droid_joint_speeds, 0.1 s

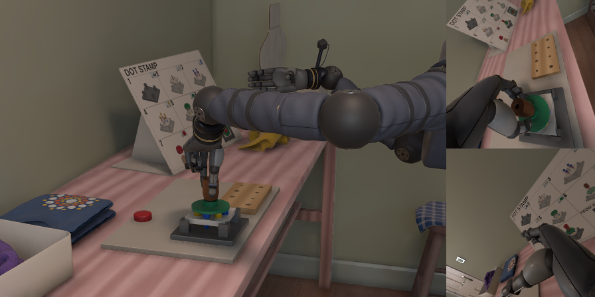R joints 25 25 10 100 -93 60 -131, 597 -226 260, 14 99 6, 99 -14 -3, 96, tips 15 -12 123, 21 106 124, 4 106 125, -13 107 122, -28 104 102. L joints 98 73 -101 98 113 -55 -39, 522 331 114, 2 2 -100, -55 83 1, 39, tips 14 -20 124, 24 -73 125, 6 -73 125, -10 -43 58, -22 -41 52. Torso joints 680. Base. Camera -49 1543 562, 39 -88 -26, -91 -41 0

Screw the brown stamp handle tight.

[0.00, 0.00, 0.00, 0.01, 0.00, 0.00, 0.01, 0.00, 0.000, 0.000, 0.000, 0.000, 0.000, 0.000, 0.000, 0.000, 0.000, 0.000, 0.000, 0.000, 0.000, 0.000, 0.000, 0.14, 0.18, -0.13, 0.62, -1.51, 0.27, 2.51, 0.59, 0.009, -0.009, 0.000, 0.000, 0.000, 0.000, 0.000, 0.000, 0.000, 0.001, 0.006, 0.018, 0.000, 0.000, 0.000, 0.000, 0.000, 0.000, 0.00]
